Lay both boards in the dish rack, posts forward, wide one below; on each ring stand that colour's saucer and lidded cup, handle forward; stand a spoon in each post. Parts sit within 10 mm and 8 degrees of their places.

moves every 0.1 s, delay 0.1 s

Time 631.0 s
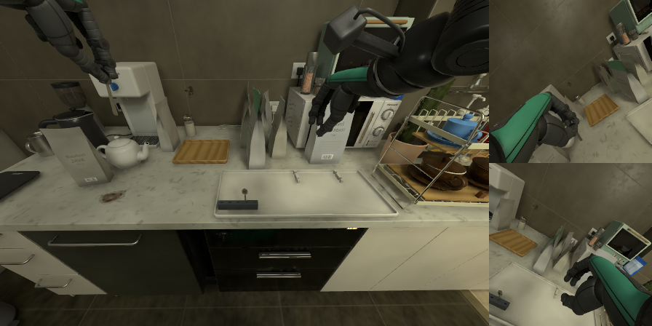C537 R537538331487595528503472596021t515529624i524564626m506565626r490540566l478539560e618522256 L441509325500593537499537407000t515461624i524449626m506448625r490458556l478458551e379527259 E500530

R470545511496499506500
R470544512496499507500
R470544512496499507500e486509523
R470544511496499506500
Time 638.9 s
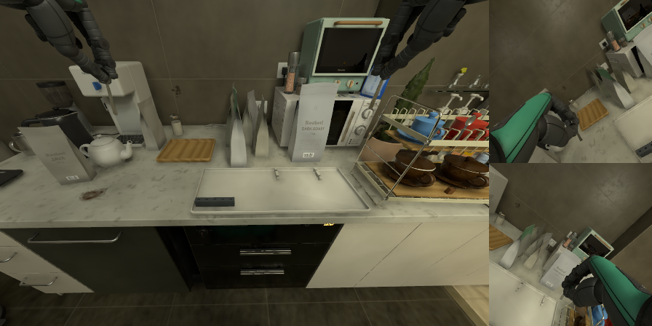C537 R556509325500593538500462593000t515541624i524550626m506553625r490543556l478542551e621519249 L441509325500593537499537407000t515461624i524449626m506448625r490458556l478458551e380527259 E500530

B492453498
B491451498
B491448498
B490446497
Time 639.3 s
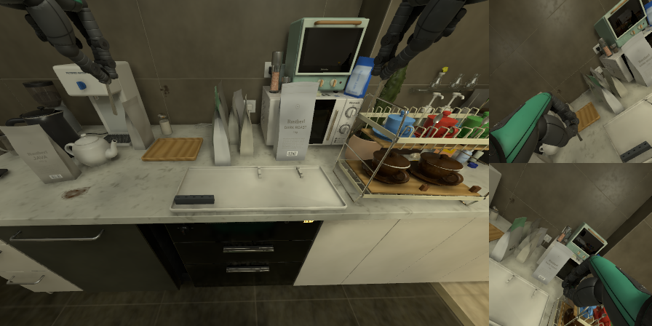C537 R556509325500593538500462593000t515541624i524550626m506553625r490543556l478542551e620519249 L441509325500593537499537407000t515461624i524449626m506448625r490458556l478458551e379527259 E500530

B490444498
B490442498
B490440498
B490439497
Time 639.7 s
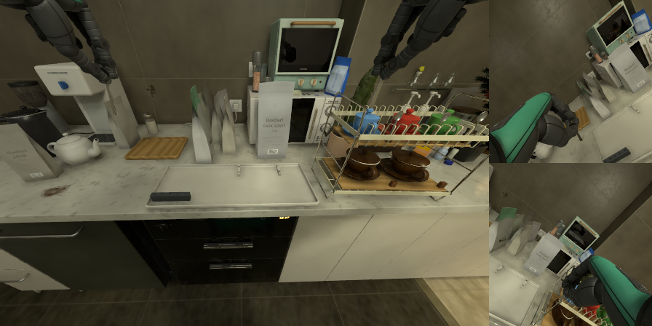C537 R556509325500593538500462593000t515541624i524550626m506553625r490543556l478542551e620519249 L441509325500593537499537407000t515461624i524449626m506448625r490458556l478458551e379527259 E500530

Lt503485495i497509496m499506498r500499499 B489439497
B489437497
B489437497
B490436497
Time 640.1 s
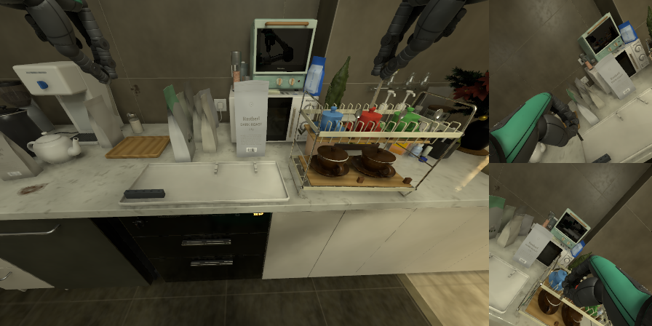C537 R556509325500593538500462593000t515541624i524550626m506553625r490543556l478542551e620519249 L441509325500593537499537407000t515461624i524449625m506449625r490457556l478458551e379527259 E500530

B489437497
B489437498
B489438498
B490438498
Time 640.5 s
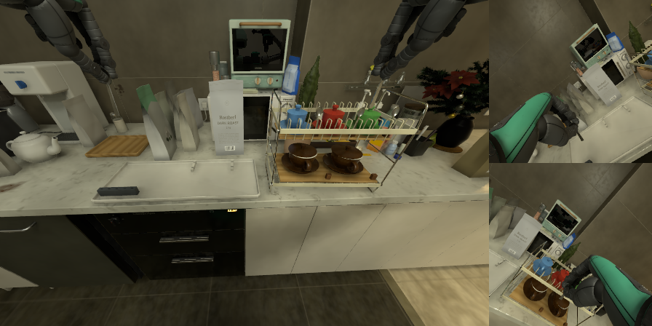C537 R556509325500593537500463593000t515541624i524550626m506553625r490543556l478542551e620519248 L441509325500593537499537407000t515461624i524449625m506449625r490457556l478458551e379527259 E500530

B490439497
Rt504517493m500491496 B490440497
B490442497
B490444498
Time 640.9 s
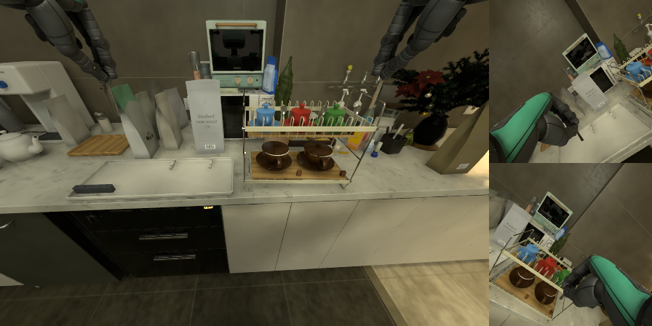C537 R556509325500593538500462593000t515541624i524550626m507553625r490543556l478542551e623519248 L441509325500593537499537407000t515461624i524449625m506449625r490457556l478458551e382527259 E500530

B491446498
B491448498
B492450498
B492453498
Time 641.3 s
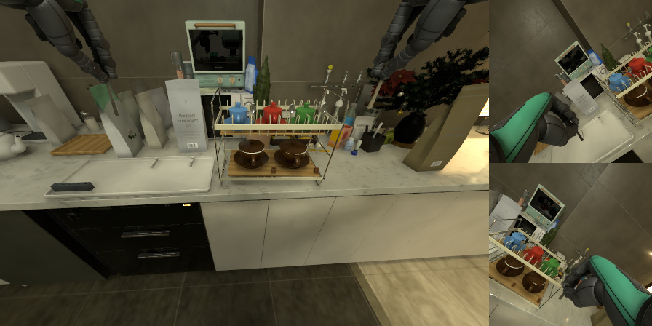C537 R556509325500593538500462593000t516541624i524550626m507553626r490543556l478542551e620519249 L441509325500593537499537407000t515461624i524449625m506449625r490457556l478458551e379527259 E500530

B493456498
B493459498
B493463498
Ri497491497m498490495 B494466499
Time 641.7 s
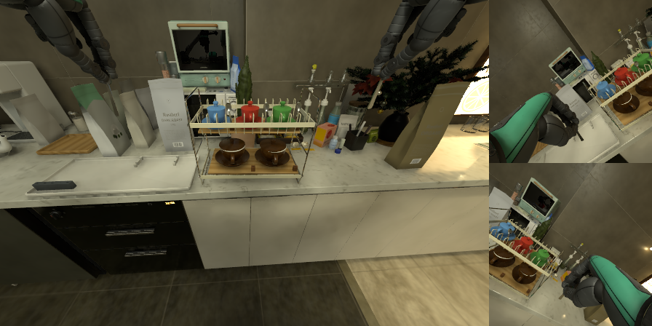C537 R556509325500593538500462593000t516541624i524550626m507553626r490543556l478542551e620519249 L441509325500593537499537407000t515461624i524449625m506449625r490457556l478458551e379527259 E500530

Lt502485494m500506496 B495470499
B496473499
B496477499
B496480499
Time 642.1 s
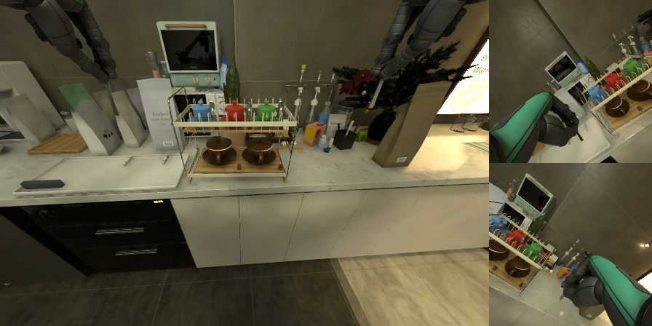C537 R556509325500593538500462593000t516541624i524551626m506552625r490543556l478542551e620519249 L441509325500593537499537407000t515461624i524449625m506449625r490457556l478458551e379527259 E500530

B497484499
B498488499
B499493500
hold
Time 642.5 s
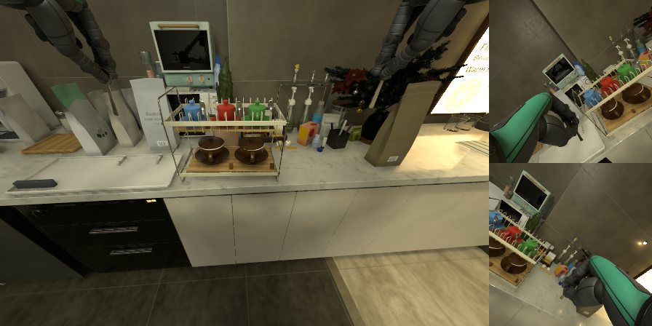C537 R556509325500593538500462593000t516541624i524551626m506552625r490543556l478542551e620519249 L441509325500593537499537407000t515461624i524449625m507448625r490457556l478458551e379527259 E500530

hold
hold
hold
hold
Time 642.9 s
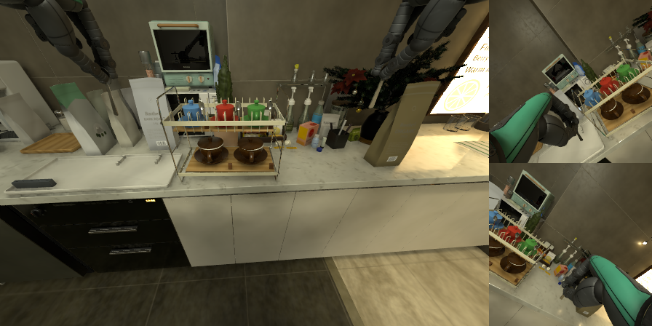C537 R556509325500593538500462593000t516541624i524551626m506552625r490543556l478542551e620519249 L441509325500593537499537407000t515461624i524449625m507448625r490457556l478458551e379527259 E500530

hold
hold
hold
L511509501501501497500
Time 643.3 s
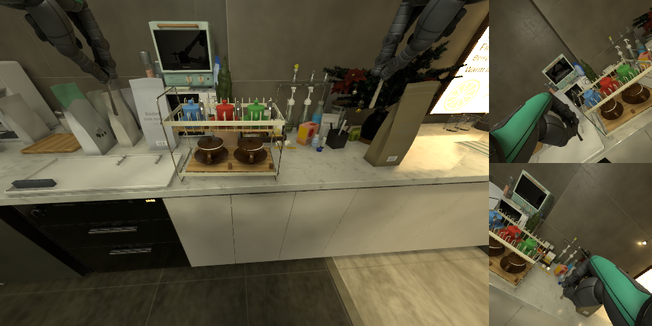C537 R556509325500593538500462593000t516541624i524551626m506552625r490543556l478542551e620519249 L441509325500593537499537407000t515461624i524449625m507448625r490457556l478458551e379527259 E500530

L525519503501501494500
L537528505501502492500
L543531507501502491500
L545534509502503490500
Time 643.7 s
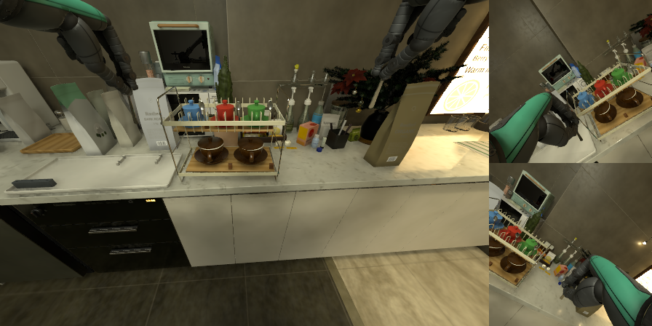C537 R556509325500593538500462593000t516541624i524551626m506552625r490543556l478542551e620519249 L450516327507592538501538408000t515461624i524449625m507448625r490457556l478458551e380529261 E500530

L545533510502502489500
L544533513502502489500e514510520
L545531514502502490500
L545532514502503490500
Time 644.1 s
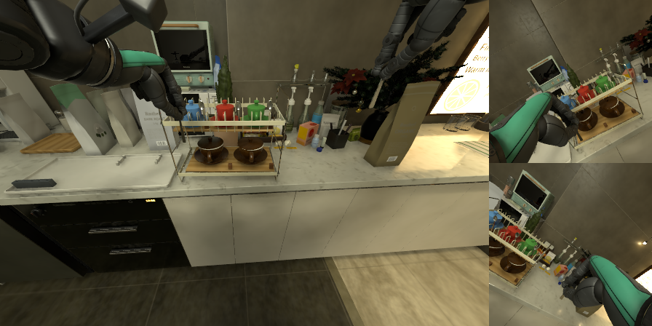C537 R556509325500593538500462593000t516541624i524551626m506552625r490543556l478542551e620519249 L468529331521589540504540408000t515461624i524449625m507448625r490457556l478458551e384534269 E500530

L546532511502503490500
L545533507502502490500
L544534503502502490500
L544535499502502489500e521523517
